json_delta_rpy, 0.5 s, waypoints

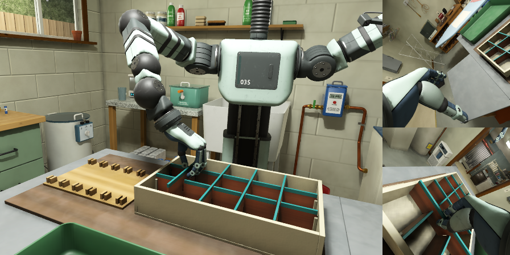R 522 -163 81, 0 1 -100, 11 99 1, 1, tips 13 31 105, 18 44 106, 4 44 105, -10 40 103. L 468 282 312, 0 0 -100, -100 0 0, 81, tips 13 10 103, 18 -89 104, 3 -89 105, -11 -90 102. Base. Camera 1095 -84 334, -96 -14 -25, -15 99 3

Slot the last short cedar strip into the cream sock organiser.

{"right": {"position": {"x": 0.2, "y": 0.2, "z": -18.8}, "rotation": {"roll": 0.1, "pitch": 0.0, "yaw": 0.0}, "grip": 0.00, "thumb": {"thumb_x": 0.0, "thumb_y": 7.2, "thumb_z": -2.0}, "index": {"index_x": 0.2, "index_y": -4.1, "index_z": -2.0}, "middle": {"middle_x": -0.7, "middle_y": 0.1, "middle_z": 0.1}, "ring": {"ring_x": 0.4, "ring_y": -1.8, "ring_z": -0.8}}, "left": {"position": {"x": 0.2, "y": -0.1, "z": 0.0}}}
